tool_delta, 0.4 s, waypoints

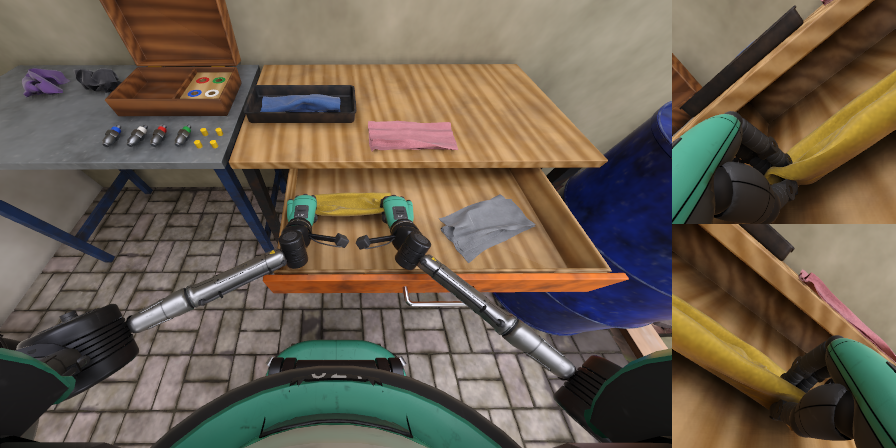R 146 552 389, 0 88 47, -1 -47 88, 0, tips 15 46 124, 20 61 126, 5 59 127, -12 49 120, -28 54 109. L -71 550 390, 1 89 46, 0 46 -89, 0, tips 16 -45 122, 21 -58 127, 3 -52 124, -12 -48 122, -28 -50 109. Base. Head 0 49. Camera 1256, 0 84 54, 100 0 0

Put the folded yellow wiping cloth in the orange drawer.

R500497501t504532483i500482493m500486494r500500500l500500500 L500502500t504474487i499523490m501508496r500500500l500499500 B500500500
